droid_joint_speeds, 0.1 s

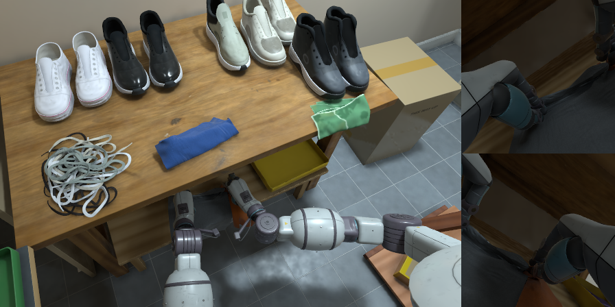R joints 79 19 -68 93 -47 -62 87, 870 83 400, 73 3 -68, 68 2 73, 0, tips 20 49 154, 31 64 156, 6 59 153. L joints 56 32 -18 101 17 -36 18, 878 261 383, 46 -8 -88, -87 16 -47, 0, tips 19 -52 153, 31 -60 154, 6 -62 154. Torso joints 89. Base. Camera 342 345 1495, 50 -25 -83, -43 -90 1

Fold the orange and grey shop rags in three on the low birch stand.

[0.07, -0.10, 0.05, -0.22, 0.02, 0.12, 0.02, 1.00, 0.000, 0.000, 0.000, 0.000, 0.000, 0.000, 0.000, 0.000, 0.000, 0.14, 0.01, -0.07, -0.20, 0.05, 0.11, -0.06, 1.00, 0.000, 0.000, 0.000, 0.000, 0.000, 0.000, 0.000, 0.000, 0.000, 0.000, 0.000, 0.000, 0.00]
